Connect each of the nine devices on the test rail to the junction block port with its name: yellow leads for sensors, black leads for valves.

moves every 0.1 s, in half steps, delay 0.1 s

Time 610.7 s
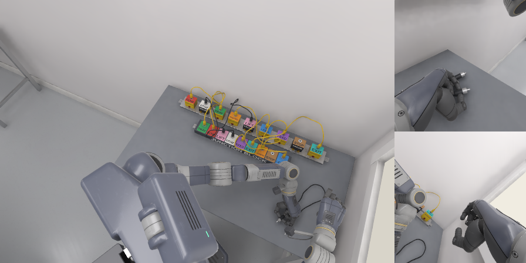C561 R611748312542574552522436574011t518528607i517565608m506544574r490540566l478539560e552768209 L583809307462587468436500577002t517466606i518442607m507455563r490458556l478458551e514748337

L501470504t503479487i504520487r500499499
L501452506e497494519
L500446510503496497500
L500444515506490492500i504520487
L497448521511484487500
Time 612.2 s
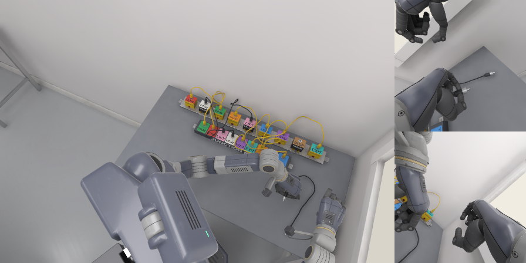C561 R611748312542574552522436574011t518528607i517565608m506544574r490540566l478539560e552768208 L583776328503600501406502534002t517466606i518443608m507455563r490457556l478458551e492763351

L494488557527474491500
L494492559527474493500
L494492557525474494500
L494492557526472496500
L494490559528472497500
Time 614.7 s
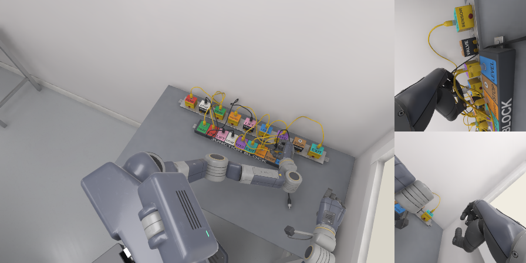C561 R611748312542574552522436574011t518528607i517565608m506544574r490540566l478539560e552768209 L581783385448547571422506438002t518466606i518443608m507455563r490457556l478458551e510749345

hold
L496512499502498501500
L496524499505498505500
L498536499506500507500
L498544499506500507500
L496538499
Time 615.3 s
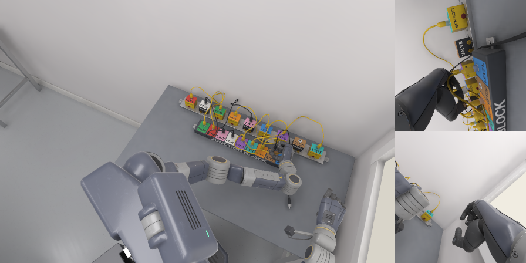C561 R611748312542574552522436574011t518528607i517565608m506544574r490540566l478539560e552768208 L581791385445542572422505438002t518466606i518443608m507455563r490457556l478458551e513748339

L496526499
L494518500
L496512499
hold
L494508501
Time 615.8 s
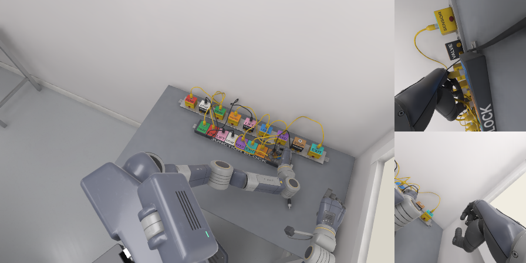C561 R610748312542574552522436573011t518528607i517565608m506544574r490540566l478539560e552768209 L581794385445541573422505438002t517466606i518443608m507455563r490457556l478458551e514748336

hold
hold
L492512502t504477485i505522484
L492516500t504476484i505523483
L492522500499498502500t504475484
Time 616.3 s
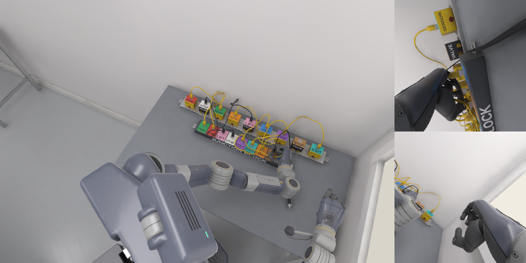C561 R611748312542574552522436573011t518528607i517565608m506544574r490540566l478539560e552768209 L581795385445541573422506438002t516465606i518442608m507455563r490457556l478458551e514748336

L490528500
L489530499
L487532499
hold
hold
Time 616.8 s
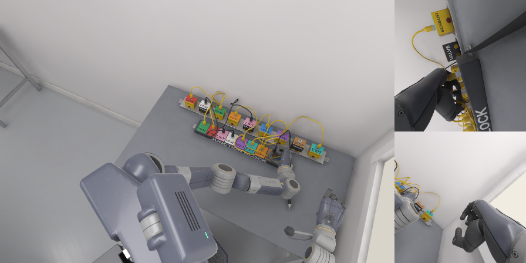C561 R610748311542574552522436573011t518528607i517565608m506544574r490540566l478539560e552768209 L581797384445542572422506437001t513465605i519442608m507455563r490457556l478458551e517746332

hold
L488518501
L488508501
L488500501
L490494500
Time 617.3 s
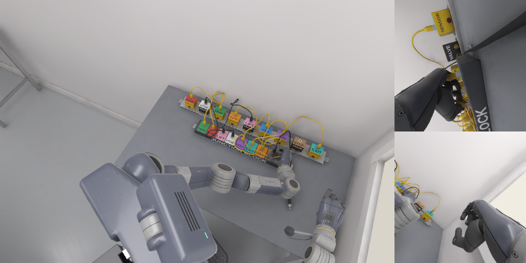C561 R611748312542574552522436573011t518528607i517565608m506544574r490540566l478539560e552768209 L581797384445542572422505437001t514465606i519442608m507455563r490457556l478458551e515747335

hold
hold
L491496498
hold
L492496500
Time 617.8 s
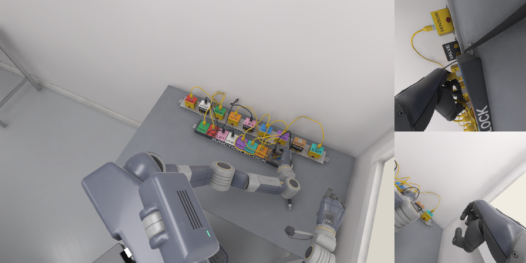C561 R611748312542574552522436573011t518528607i517565608m506544574r490540566l478539560e552768208 L581796384444541572422504437001t515465606i519442608m507455563r490457556l478458551e515747335

hold
hold
Lt505476484i505524483
Lt504482490i503518488m500501502r500501502l500501501
Lt503495497i501504496m500500506r500502506l501502505
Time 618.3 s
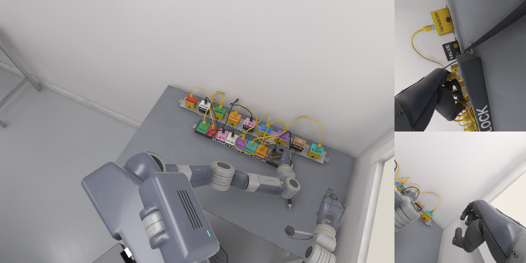C561 R611748312542574552522436574011t518528607i517565608m506544574r490540566l478539560e552768208 L581796385444541572422504437001t516465606i519442608m507455563r490457556l478458551e515748335

Lt502505501i499494499m500501509l500501505
Lt501507502i499493500m500501508l501502507
Lt500507502i498493500r500500502
Lt500505500r500500502
Li499497500m499500502r500500502
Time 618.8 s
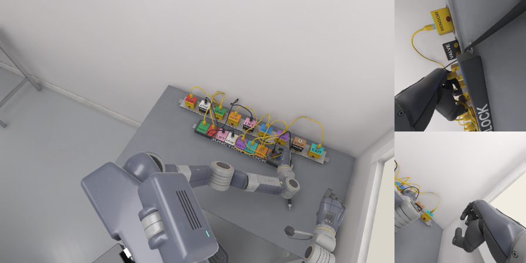C561 R611748312542574552522436573011t518528607i517565608m506544574r490540566l478539560e552768209 L580796384444541572422504437012t517472608i517434607m507457573r490459563l479461559e514748335

L496498501t500501499i500501501r500500502
L498496499r500500502
L498492499i500502500m500500502r500500502
L502480491t500499500
L508468484m500499500
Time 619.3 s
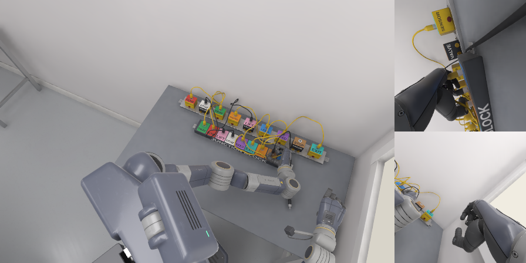C561 R611748312542574552522436574011t518528607i517565608m506544574r490540566l478539560e552768209 L581793383444541572422504437013t517473606i517434608m506457575r490460566l479461560e514748336

L518456475t500498500
L523448467m500500499
L529440458
L532434455
L532432453498502499500
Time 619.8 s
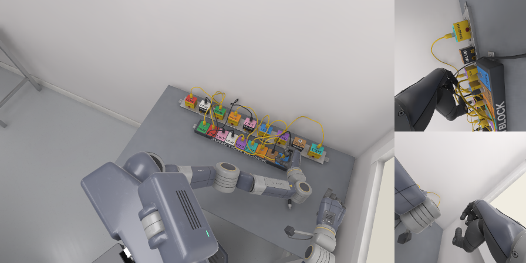C561 R611748312542574552522436574011t518528607i517565608m506544574r490540566l478539560e552768209 L589779374444541572422504437011t517471606i517434608m506457574r490460566l479461560e521739329

L526438454495504495500
L516460463487508489500
L503484472480512484500
L495498479475514484500
L495504479473516484500e470532545
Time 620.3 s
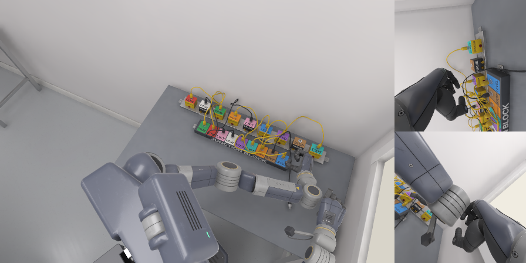C561 R611748312542574552522436574011t518528607i517565608m506544574r490540566l478539560e552768209 L594771364456557569417504444011t517471606i517434608m506457574r490460566l479461560e519742334

L495504479473516484500
L497504478471516483500
L497504480471516484500
L495506481471516484500
L495506481470516487500
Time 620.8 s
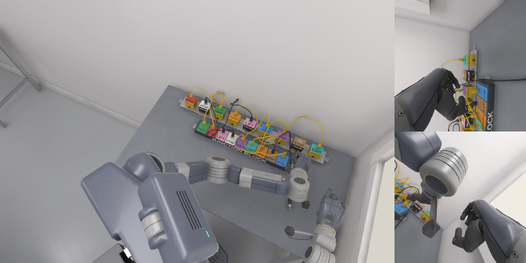C561 R611748312542574552522436573011t518528607i517565608m506544574r490540566l478539560e552768208 L594774357478582554409503458011t517471606i517434608m506457574r490460566l479461560e510750343

L498506482468516487500
L498506482468516487500
L497508480468516489500
L497508480469516491500
L498508482469516491500
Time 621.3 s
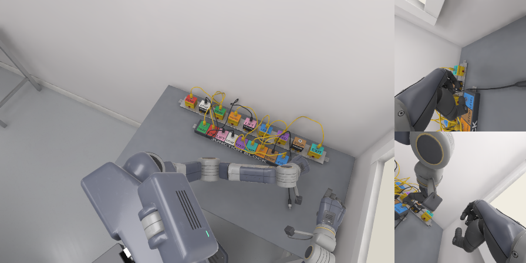C561 R611748312542574552522436574011t518528607i517565608m506544574r490540566l478539560e552768208 L595777351492595531404502471011t517471606i517434608m506457574r490460566l479461560e503757346

L498508482467516492500
L498508482467514492500
L498508482467514494500
L500508482467516494500
L500510482468516496500
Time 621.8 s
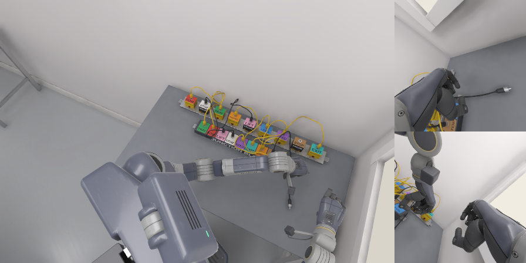C561 R611748312542574552522436574011t518528607i517565608m506544574r490540566l478539560e552768208 L595779344501600501401502485011t517471606i517434608m506457574r490460566l479461560e498761346

L500514482466516496500
L500522484467516498500
L500534484467516498500
L500544482467514498500
L500550482467514500500
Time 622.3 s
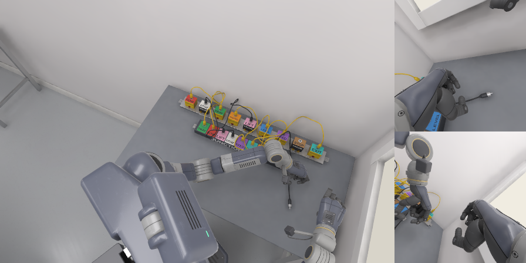C561 R611748312542574552522436574011t518528607i517565608m506544574r490540566l478539560e552768209 L596787338501595469400501500011t517471606i517434608m506457574r490460566l479461560e496762346

L500548482469514501500
L500542485474512502500
L500528490484508500500
L499512494492504500500
L498504499
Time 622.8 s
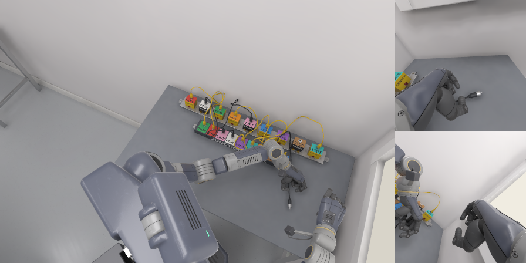C561 R611748312542574552522436574011t518528607i517565608m506544574r490540566l478539560e552768208 L596797334495587451400500509011t517471606i517434608m506457574r490460566l479461560e498761345

hold
hold
L496506491500502500500
L495514479500504500500
L493526463500506500500
L492536452500508498500
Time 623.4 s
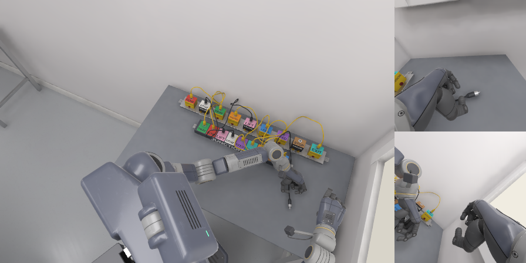C561 R611748312542574552522436574011t518528607i517565608m506544574r490540566l478539560e552768208 L596800329494587451401500512011t517471606i517434608m506457574r490460566l479461560e498762343

L493542463500506498500
L494538483
L497526495500502500500
L498516499
L498506500
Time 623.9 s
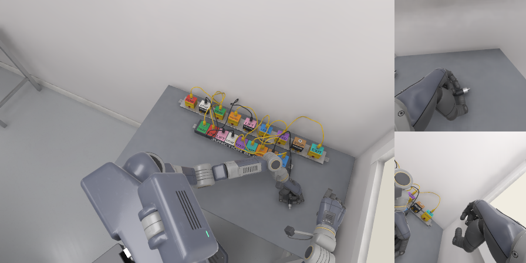C561 R611748312542574552522436574011t518528607i517565608m506544574r490540566l478539560e552768209 L595809324492587451401500516011t517471606i517434608m506457574r490460566l479461560e498763341

hold
L496502499
Lm500499502
hold
Lt500497500i501504500
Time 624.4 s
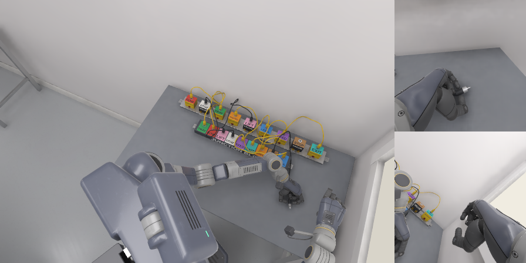C561 R611748312542574552522436574011t518528607i517565608m506544574r490540566l478539560e552768209 L595809324493587451401500516011t518471606i517435608m506457573r490460566l479461560e498763341

Lt500496500i501505500m500500501
Lt500496500i501505500
Lt500497500i500505500
Li500503500
Lt500501499i500502499
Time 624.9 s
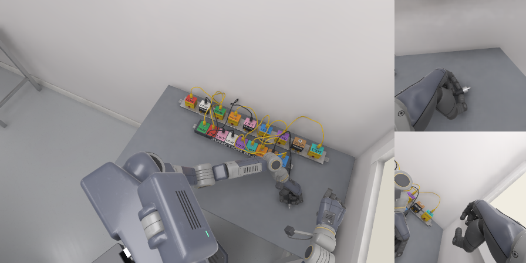C561 R611748312542574552522436574011t518528607i517565608m506544574r490540566l478539560e552768209 L595809324493587451401500516004t518467607i518440608m506457574r490460566l479461560e498763341

Lt500495497i501507496m500500498r500500498l500499498
Lt501490494i502511493m500500497r500500497l501500497
Lt501488494i502512493m500500497r500500497l501500497
Lt501488495i502513494m500500497r500500497l501500497
Lt501488495m500500497r500500497
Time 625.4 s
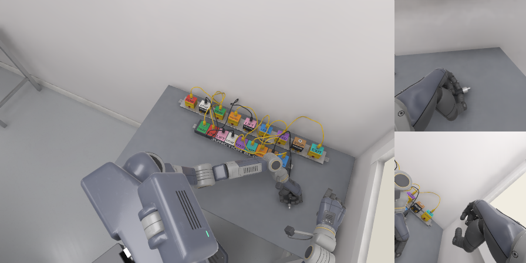C561 R611748312542574552522436574011t518528607i517565608m506544574r490540566l478539560e552768208 L595810324492587451401500516002t518466605i518442607m506457569r490460562l479461556e497763341

Lm500500497r500500497l500500498
Lm500500497r500500497l500500498
hold
Li502513493m500500497r500499497l500499498
hold
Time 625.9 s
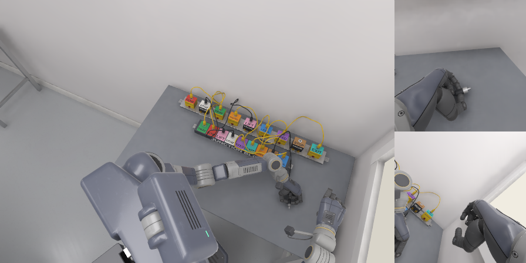C561 R611748312542574552522436574011t518528607i517565608m506544574r490540566l478539560e552768209 L595810324492587451401500516001t518466606i520442608m506456565r490460558l479460553e497763341

hold
L498498500t502488494m500499499r499499499l500499499
Lt502487493i497513492
hold
Li499514492m500499499r500498499l500499499
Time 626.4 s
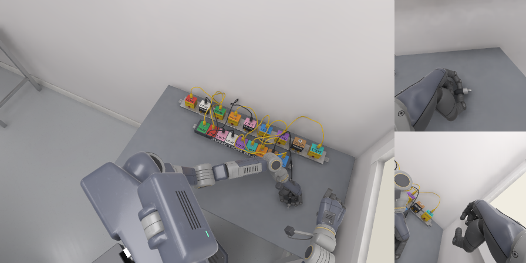C561 R611748312542574552522436574011t518528607i517565608m506544574r490540566l478539560e552768208 L595809324492587451401500516002t517465605i519442608m506456563r490458556l478459551e498763341

hold
L496498501t503481489i505519487
L496494501t503479488i505521486
L499480504
L500460506t503483491i504518489
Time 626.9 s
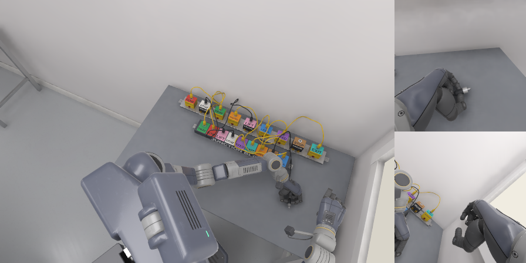C561 R611748312542574552522436574011t518528607i517565608m506544574r490540566l478539560e552768208 L595808324492587451401500516002t517465605i518442608m506455562r490457556l478458550e497763341

L499444513504500499500t502487494i503514492m500500499r500499499
L500434516510500498500t501491496i502511494
L503426522517500496500t502488494i503513492e505486521
L505422528528498495500t502486493i503515491m500500501r500501500
L505420530536498495500t503483491i504517489
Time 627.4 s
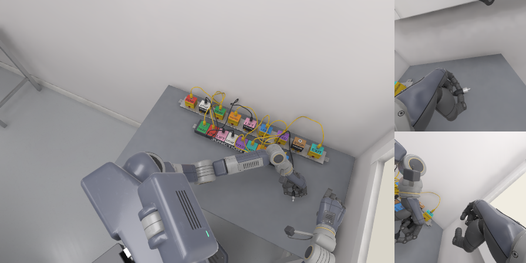C561 R611748312542574552522436573011t518528607i517565608m506544574r490540566l478539560e552768208 L596790330495593463401501515002t517466606i518442608m506455562r490456555l478458550e498761345

L506420532537500493500t503481489i504519487
L508422533537500493500t503480488i504520486
L509426535535498493500
L509438543535498493500t503482490i504518488
L512460557538498495500t502487494i503514492m500500499r500499499
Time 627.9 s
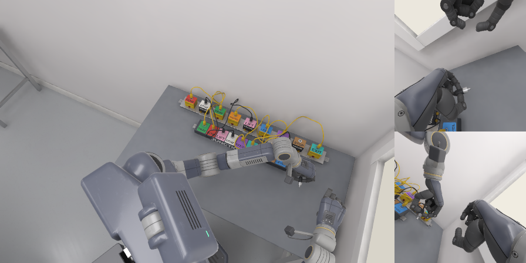C561 R611748312542574552522436573011t518528607i517565608m506544574r490540566l478539560e552768208 L600769343503600502401503514002t517465605i518443608m506455563r490457555l478458550e503753350

L516474566538498495500t501490496i502511494
L518482572537498493500
L518488574537498493500t502489495i503512493r499500500
L518490574537498493500m500500501
L519488576537498493500t502486493i500514491
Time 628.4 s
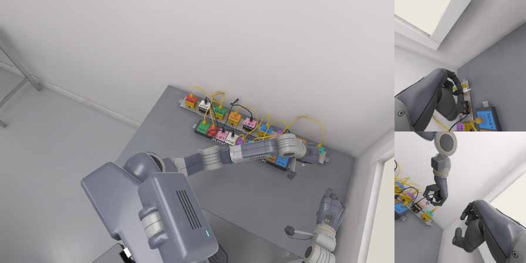C561 R611748312542574552522436574011t518528607i517565608m506544574r490540566l478539560e552768208 L606765363508594533401504513002t517466606i525443609m506455562r490456555l478458550e505748355

L519488576538498495500t503484491i496515490r500500501
L518490574538498495500t504482490i497516488
L518490574537498493500t505481488i500519486
L516492574539498492500t505479487i503521485e500486515
L516494572539498492500
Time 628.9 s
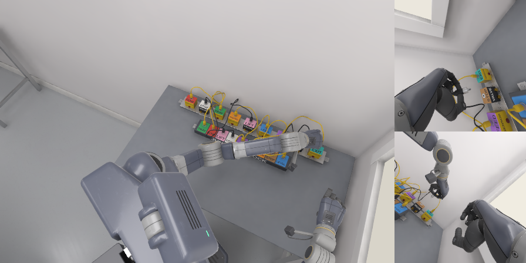C561 R611748312542574552522436574011t518528607i517565608m506544574r490540566l478539560e552768208 L613762387512572568401505512002t517465605i519443608m506455563r490456556l478458550e506744358

L516508562537496493500
L512530547537496493500
L507550529536498495500
L501562514534498496500
L499552504526498496500
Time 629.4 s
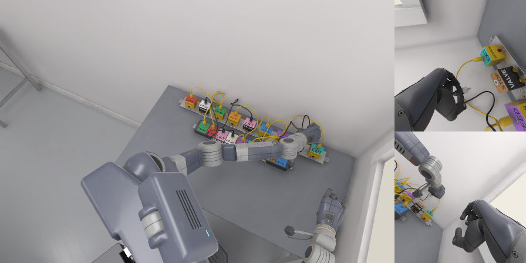C561 R611748312542574552522436574011t518528607i517565608m506544574r490540566l478539560e552768208 L616771398512548587401506511002t517465605i519443608m506455563r490456556l478458550e505746356

L498530500516500496500t504481489i504519487
L496512501508500498500t503485492i503516490m500500499r500500499
L496504501t502489495i502512493
Lt502490496i502511494
hold
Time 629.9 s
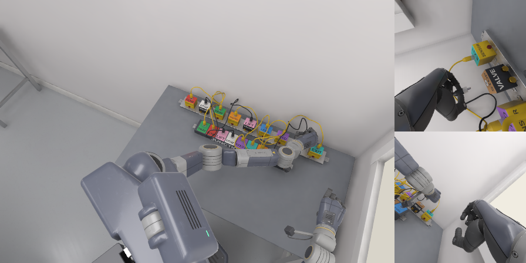C561 R611748312542574552522436574011t518528607i517565608m506544574r490540566l478539560e552768208 L616775398513541590401506511002t518466606i518442609m506455562r490457555l478458550e506748354

hold
hold
L496510501
L496522501
L496536501500500502500
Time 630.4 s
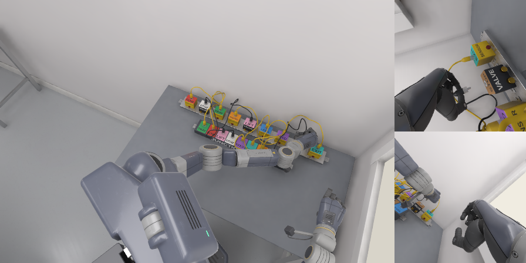C561 R611748312542574552522436574011t518528607i517565608m506544574r490540566l478539560e552768208 L616778398513541590401506511003t518466606i518442609m506455562r490457555l478458550e506748354

L497542503
L498538500
L498526499
L496516499
L494510500
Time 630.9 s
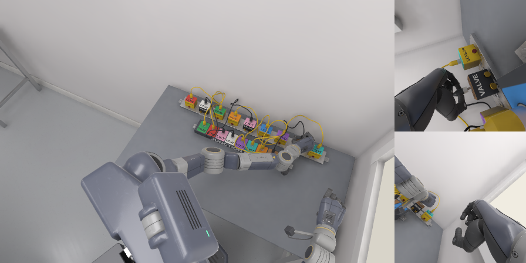C561 R611748312542574552522436574011t518528607i517565608m506544574r490540566l478539560e552768208 L616786398512541590401506511003t518466606i518442609m506455562r490457555l478458550e508748351

L494508501498500500500t502487494i503513492m500500501
Lt502485492i503515490
L496506501t503483491i504517489
Lt503481490i504519487
Lt504480489i505520486
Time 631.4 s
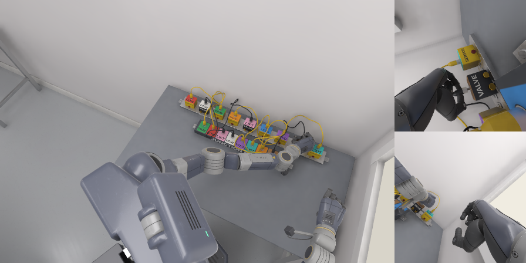C561 R611748312542574552522436573011t518528607i517565608m506544574r490540566l478539560e552768209 L616787398513541590401506511002t517465605i518442608m506455563r490457555l478458550e508748351

Lt504479488i505521485
Lt504478486i505522483
L494510500t505477485i506523482
L491514498
L489520497
L489526497
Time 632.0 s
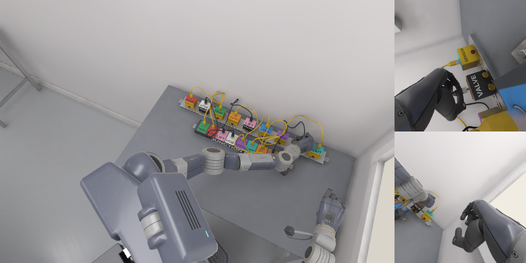C561 R610748312542574552522436573011t518528607i517565608m506544574r490540566l478539560e552768209 L616787398513541590401506511001t516464605i518442608m506455563r490457555l478458550e508748351

L489530497
L489532499
L490532500
hold
hold
